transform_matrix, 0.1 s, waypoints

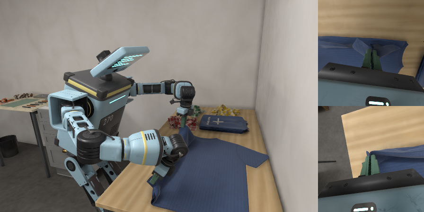R 469 -292 906, -52 2 -85, 2 100 0, 4. L 504 131 991, -13 4 -99, 29 96 0, 4. Base. Camera 754 -949 1448, -33 90 -29, 94 33 -5
right matrix: -0.854 0.025 -0.520 0.469 0.019 1.000 0.017 -0.292 0.520 0.005 -0.854 0.906; gripper: 0.004
left matrix: -0.946 0.294 -0.133 0.504 0.292 0.956 0.040 0.131 0.139 -0.001 -0.990 0.991; gripper: 0.004
base: 0.000 0.000 0.000

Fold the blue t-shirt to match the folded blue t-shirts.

right matrix: -0.847 0.025 -0.531 0.477 0.017 1.000 0.020 -0.292 0.531 0.008 -0.847 0.902; gripper: 0.001
left matrix: -0.946 0.297 -0.132 0.527 0.294 0.955 0.039 0.128 0.138 -0.002 -0.990 0.980; gripper: 0.002
base: 0.001 0.000 0.000
